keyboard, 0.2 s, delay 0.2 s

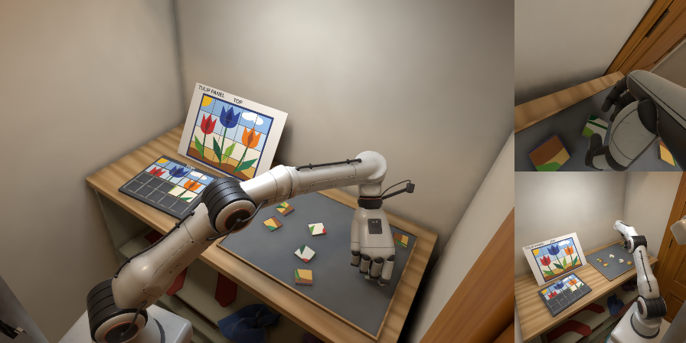R 367 822 596, 13 99 0, -7 0 -100, 30, tips 23 31 157, 23 102 158, 9 62 105, -14 57 94, -30 55 84. Base. Camera 858, 2 62 78, 100 -4 0

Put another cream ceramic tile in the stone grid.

> d3 f10 s1
